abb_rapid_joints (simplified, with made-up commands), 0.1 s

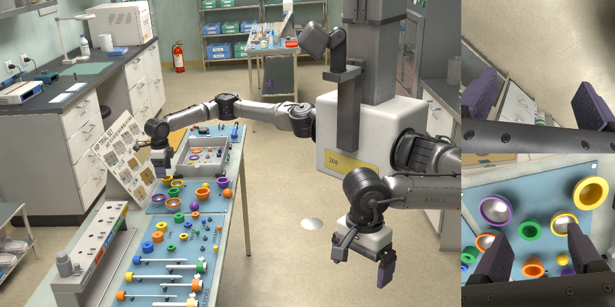R joints 73 85 -73 89 88 -90 48, 427 -619 110, 0 0 -100, -71 -71 0, 68. L joints 117 57 -104 95 105 -97 37, 525 358 264, 0 0 -100, 0 -100 0, 94. Torso joints 291. Base. Camera 1147 779 864, -55 -73 -42, -77 63 -8
T_ROB_R: MoveAbsJ [73.0,85.3,-73.3,88.6,88.4,-89.9,48.1], v10, fine, tool0;
T_ROB_R: g_MoveTo 68.4;
T_ROB_L: MoveAbsJ [116.5,56.6,-104.4,94.9,105.0,-96.8,37.4], v10, fine, tool0;
T_ROB_L: g_MoveTo 94.0;
Set_torso [291.1];
Set_base [0.0,0.0,0.0];

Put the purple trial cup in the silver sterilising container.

T_ROB_R: MoveAbsJ [74.1,79.4,-75.5,85.4,87.0,-88.7,50.6], v300, fine, tool0;
T_ROB_L: MoveAbsJ [116.4,56.6,-104.4,95.1,105.0,-96.6,37.5], v10, fine, tool0;
Set_torso [292.3];
